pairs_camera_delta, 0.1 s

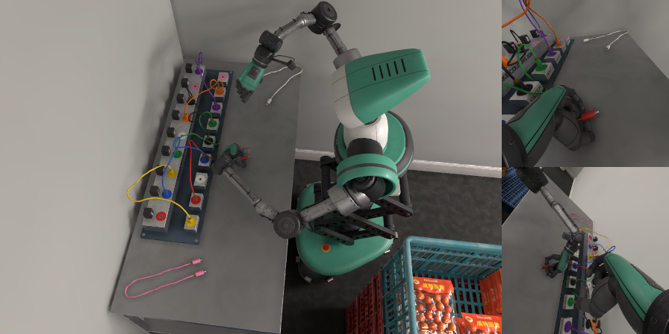R -9 -261 1477, -20 39 90, -49 75 -44, 11, tips 17 29 107, 17 66 108, 6 44 74, -10 40 66, -21 39 59. L -31 -33 1673, 47 35 81, 26 82 -51, 12, tips 17 -28 107, 17 -66 108, 6 -44 74, -10 -40 66, -21 -39 60. Base. Camera 1412, -2 -52 -86

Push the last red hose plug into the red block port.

R: position x=+0 y=+0 z=+0 grip=+1 thumb thumb_x=+0 thumb_y=+0 thumb_z=+0 index index_x=+0 index_y=+0 index_z=+0 middle middle_x=+0 middle_y=+0 middle_z=+0 ring ring_x=+0 ring_y=+0 ring_z=+0 little little_x=+0 little_y=+0 little_z=+0 | L: position x=-1 y=+1 z=+1 rotation rx=+0.0 ry=+0.0 rz=+0.0 thumb thumb_x=+0 thumb_y=+0 thumb_z=+0 index index_x=+0 index_y=+0 index_z=+0 middle middle_x=+0 middle_y=+0 middle_z=+0 ring ring_x=+0 ring_y=+0 ring_z=+0 little little_x=+0 little_y=+0 little_z=+0 | base forward=+0 left=+0 turn_left=+0.0
